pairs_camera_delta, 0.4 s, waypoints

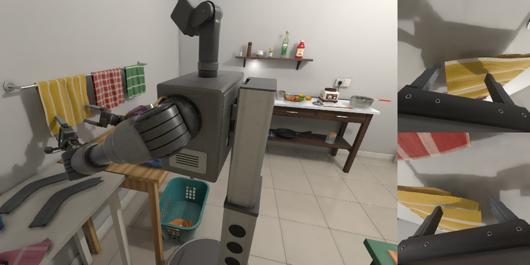R -654 -111 1131, -90 -25 -36, -40 79 47, 94. L -696 -29 953, -71 -59 38, 40 -79 -47, 94. Base. Camera 714, 2 -91 -42

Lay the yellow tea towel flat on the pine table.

R: position x=+3 y=-6 z=-3 grip=-40 | L: position x=+4 y=-7 z=-4 grip=-40 | base forward=+0 left=+0 turn_left=+0.0
